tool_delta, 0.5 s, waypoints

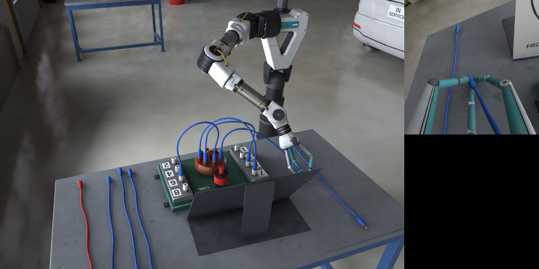R 429 903 1072, 42 76 -49, -80 57 20, 12, tips 0 -14 198, 10 6 199, -11 6 198. Base. Camera 935, 0 54 84, 100 1 0

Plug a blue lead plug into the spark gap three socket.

R507487483500500500488t500512496i485491494m515491494 B500500500
